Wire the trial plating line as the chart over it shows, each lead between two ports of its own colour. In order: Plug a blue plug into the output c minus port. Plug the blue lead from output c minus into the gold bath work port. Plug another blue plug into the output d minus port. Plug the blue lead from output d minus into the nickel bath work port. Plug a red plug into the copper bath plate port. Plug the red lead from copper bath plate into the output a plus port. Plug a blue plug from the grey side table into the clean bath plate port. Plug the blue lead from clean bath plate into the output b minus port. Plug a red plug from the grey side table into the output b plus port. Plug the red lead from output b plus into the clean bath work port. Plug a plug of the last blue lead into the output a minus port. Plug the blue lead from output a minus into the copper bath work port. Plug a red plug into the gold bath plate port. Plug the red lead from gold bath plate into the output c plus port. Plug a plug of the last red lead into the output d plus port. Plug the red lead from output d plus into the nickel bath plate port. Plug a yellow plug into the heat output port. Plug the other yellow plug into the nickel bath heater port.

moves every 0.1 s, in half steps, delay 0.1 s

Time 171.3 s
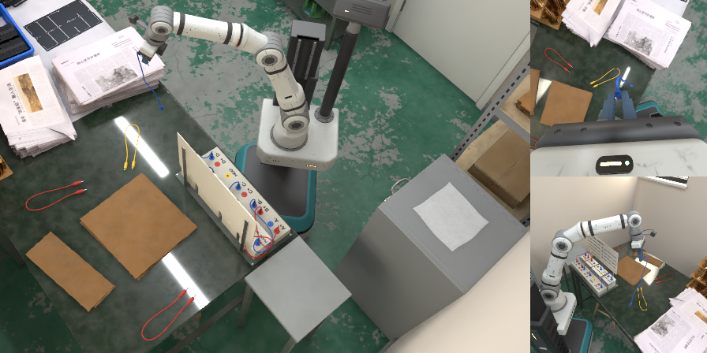C560 R427856562469594512535500593011e533833561

hold
hold
hold
hold
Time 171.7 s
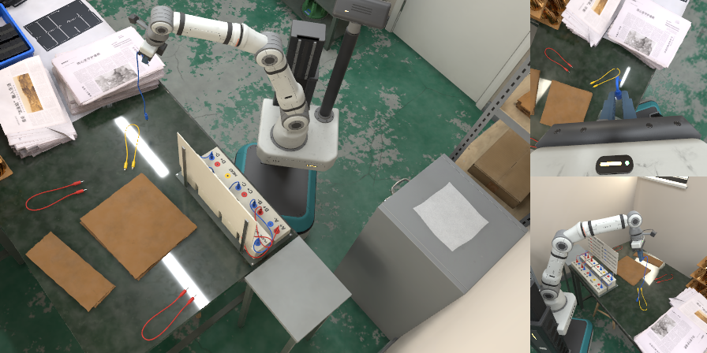C560 R427856562469594512535500593011e533833561

hold
hold
hold
hold
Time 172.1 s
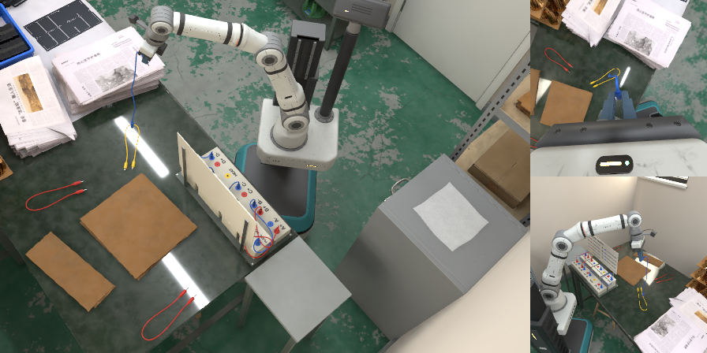C560 R427856562469594512535500593011e533833561

hold
hold
hold
hold
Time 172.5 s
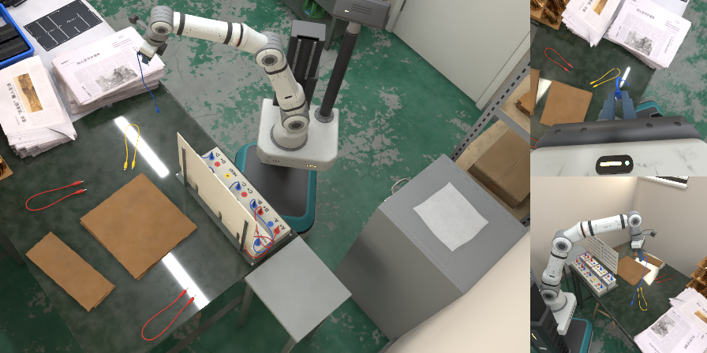C560 R427856562469594512535500593011e533833561

hold
hold
hold
hold
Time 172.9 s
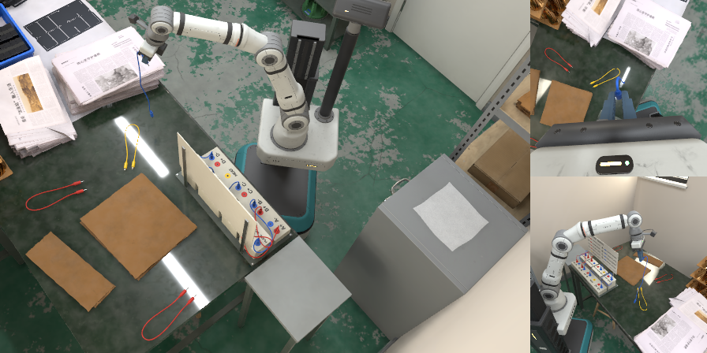C560 R427856562469594512535500593011e533833561

hold
hold
hold
hold
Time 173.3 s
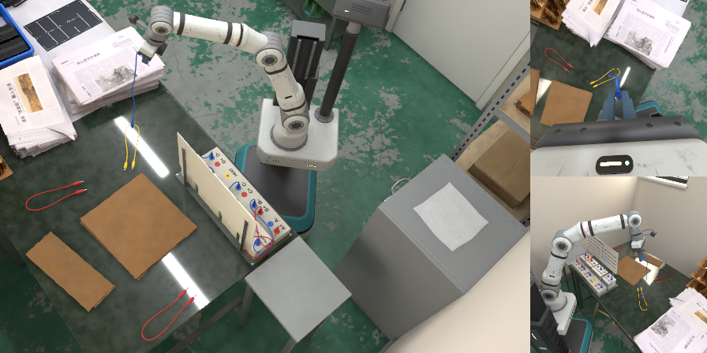C560 R427856562469594512535500593011e533833561

hold
hold
hold
hold
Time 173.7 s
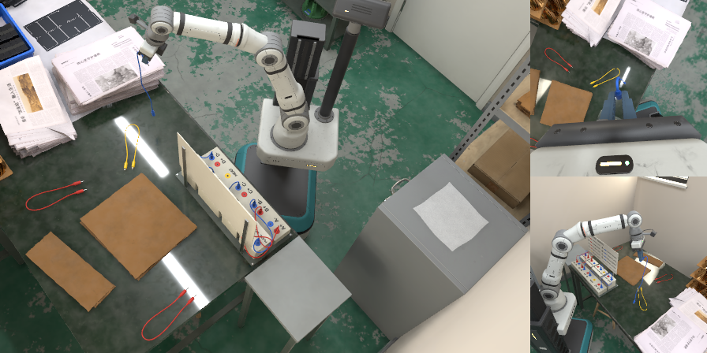C560 R427856562469594512535500593011e533833561

hold
hold
hold
hold
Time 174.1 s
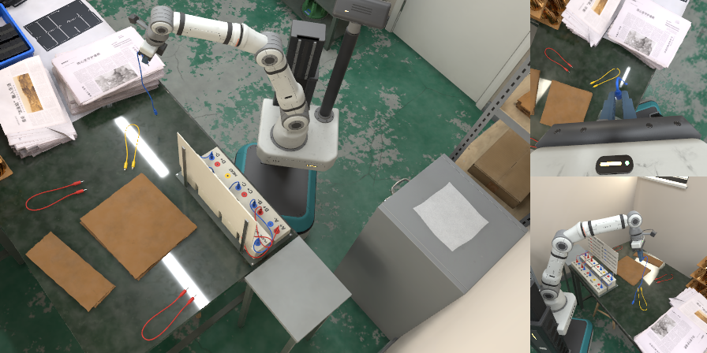C560 R427856562469594512535500593011e533833561

hold
hold
hold
hold
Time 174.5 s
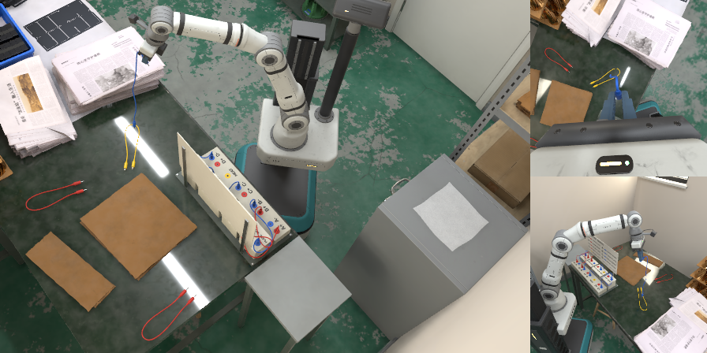C560 R427856562469594512535500593011e533833561

hold
hold
hold
hold
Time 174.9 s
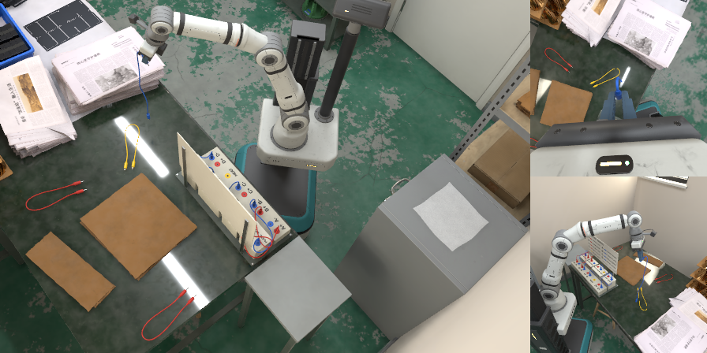C560 R427856562469594512535500593011e533833561

hold
hold
hold
hold
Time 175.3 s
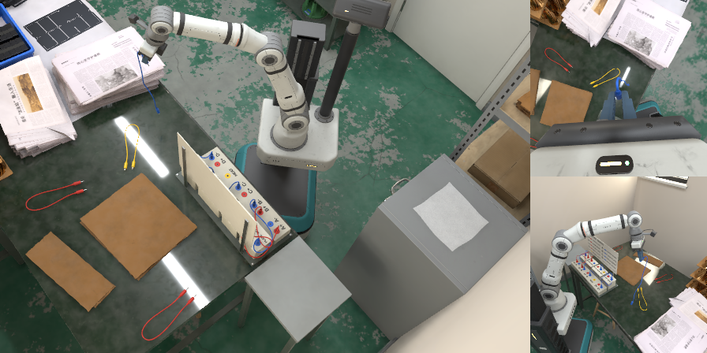C560 R427856562469594512535500593011e533833561

hold
hold
hold
hold
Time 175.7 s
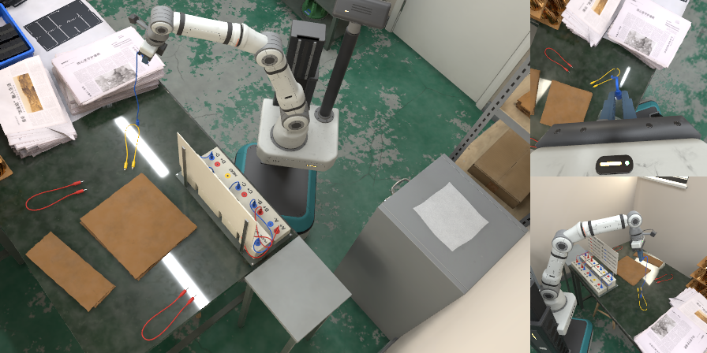C560 R427856562469594512535500593011e533833561

hold
hold
hold
hold
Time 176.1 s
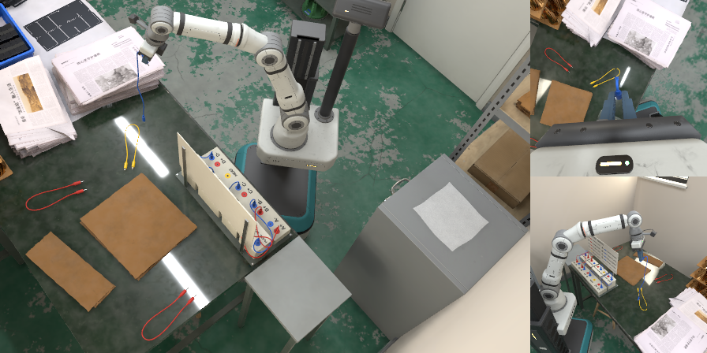C560 R427856562469594512535500593011e533833561

hold
hold
hold
hold
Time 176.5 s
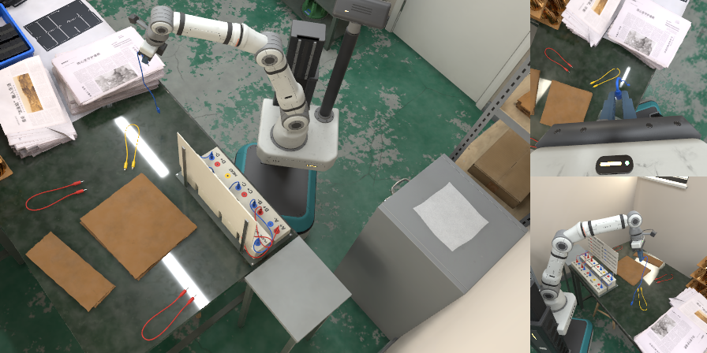C560 R427856562469594512535500593011e533833561

hold
hold
hold
hold
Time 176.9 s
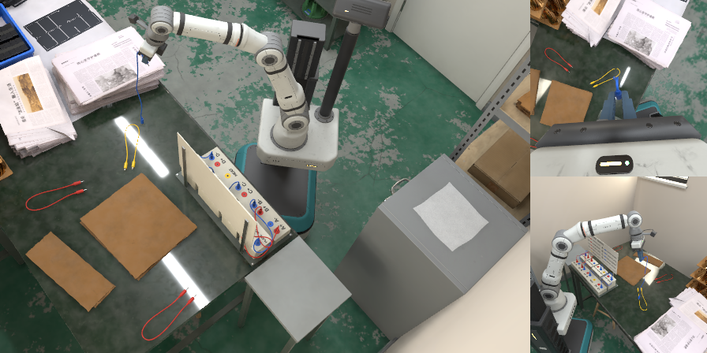C560 R427856562469594512535500593011e533833561

hold
hold
hold
hold
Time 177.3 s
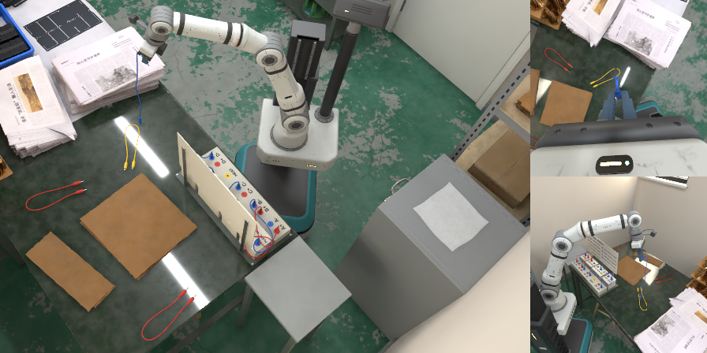C560 R427856562469594512535500593011e533833561

hold
hold
hold
hold
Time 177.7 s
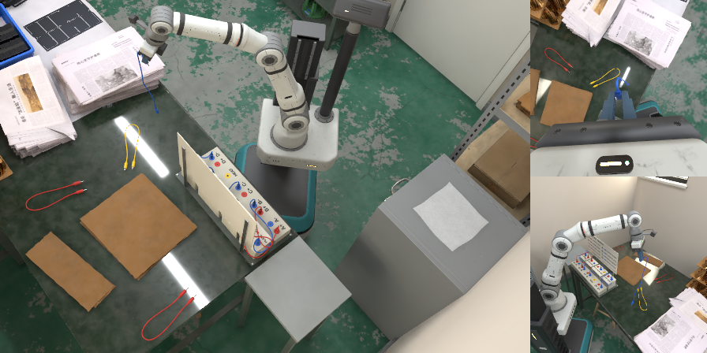C560 R427856562469594512535500593011e533833561

hold
hold
hold
hold
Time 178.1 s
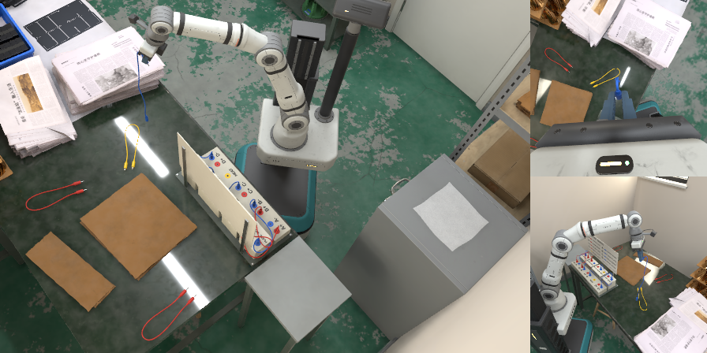C560 R427856562469594512535500593011e533833561

hold
hold
hold
hold
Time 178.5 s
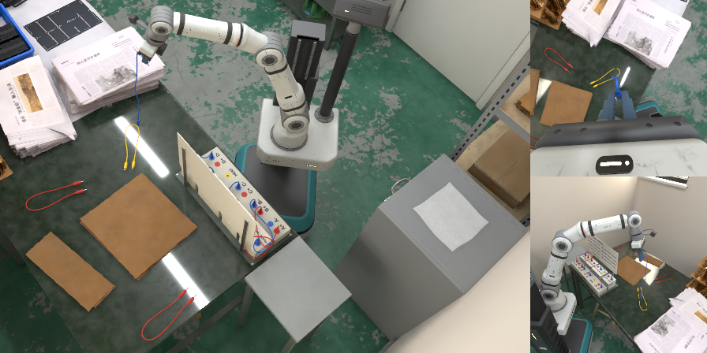C560 R427856562469594512535500593011e533833561

hold
hold
hold
hold
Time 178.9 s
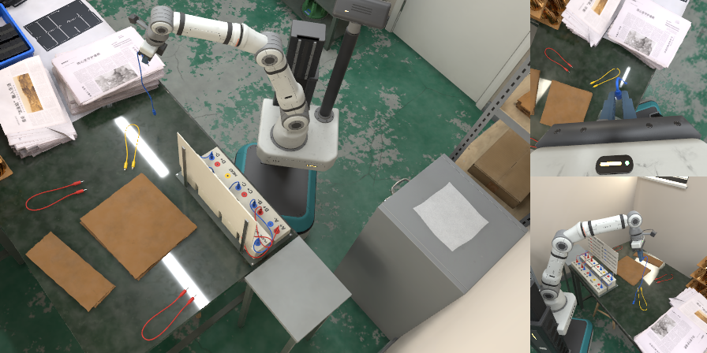C560 R427856562469594512535500593011e533833561

hold
hold
hold
hold
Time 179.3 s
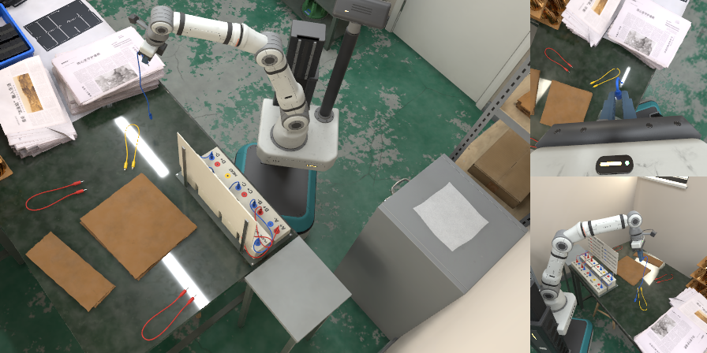C560 R427856562469594512535500593011e533833561

hold
hold
hold
hold
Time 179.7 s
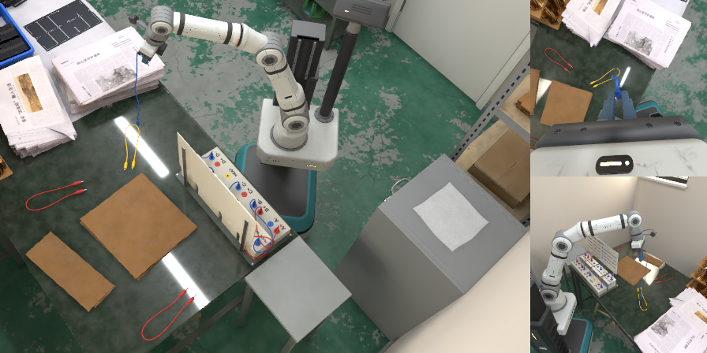C560 R427856562469594512535500593011e533833561

hold
hold
hold
hold
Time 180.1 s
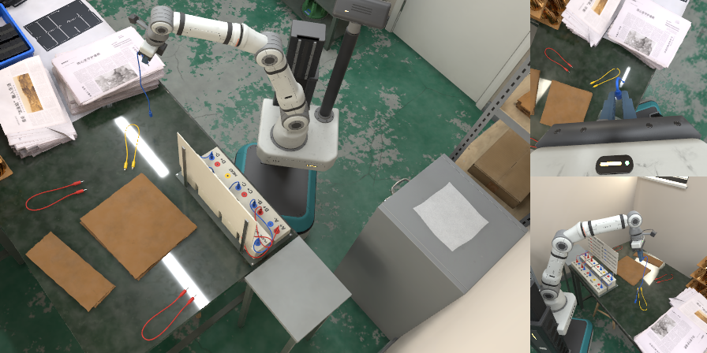C560 R427856562469594512535500593011e533833561

hold
hold
hold
hold
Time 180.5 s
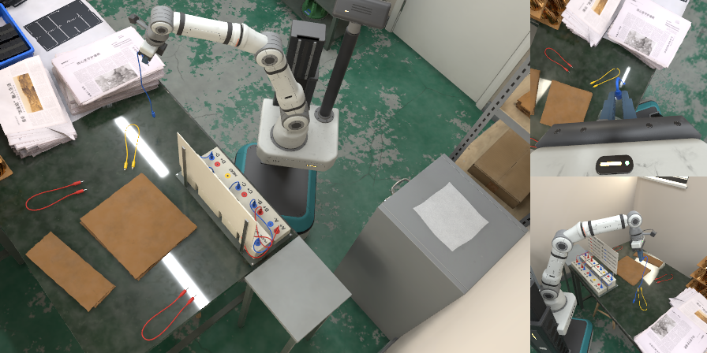C560 R427856562469594512535500593011e533833561

hold
hold
hold
hold
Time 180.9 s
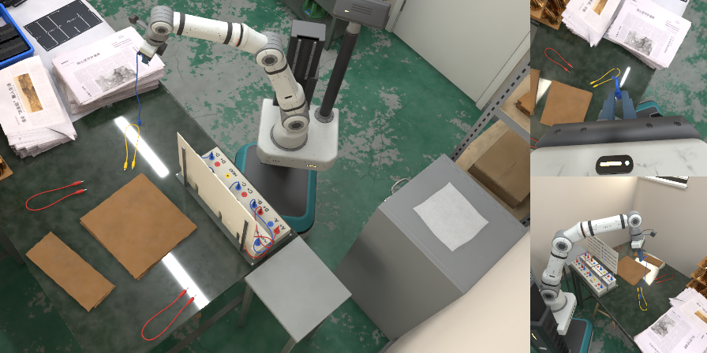C560 R427856562469594512535500593011e533833561

hold
hold
hold
hold
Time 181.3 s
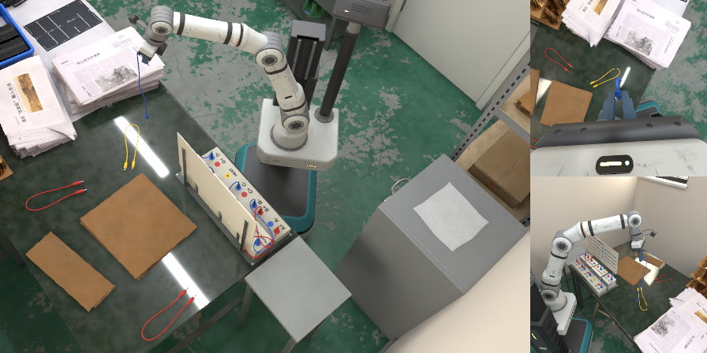C560 R427856562469594512535500593011e533833561

hold
hold
hold
hold
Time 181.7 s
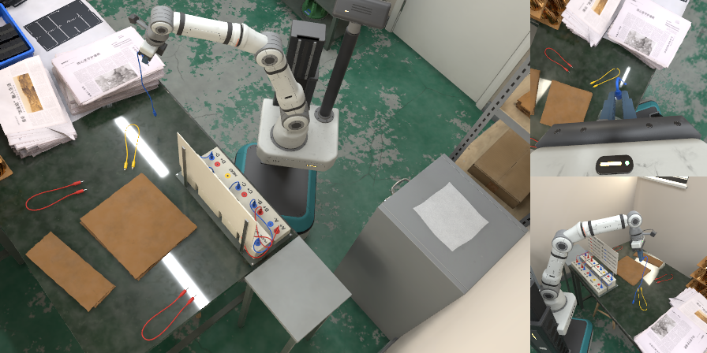C560 R427856562469594512535500593011e533833561

hold
hold
hold
hold
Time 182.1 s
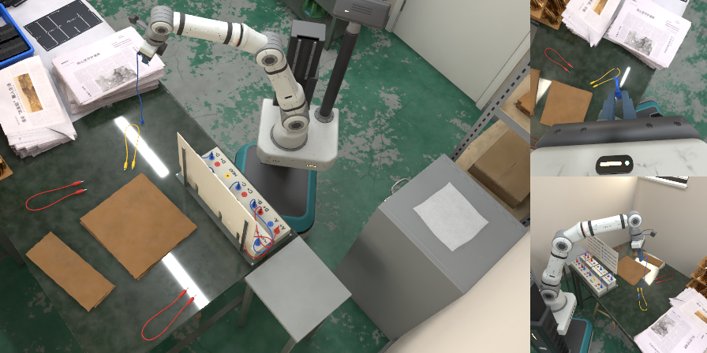C560 R427856562469594512535500593011e533833561

hold
hold
hold
hold
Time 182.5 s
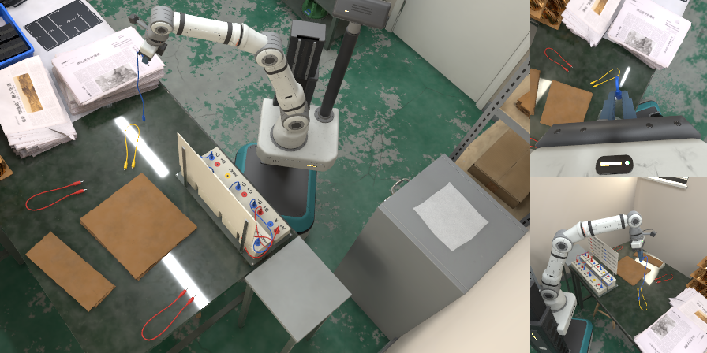C560 R427856562469594512535500593011e533833561

hold
hold
hold
hold
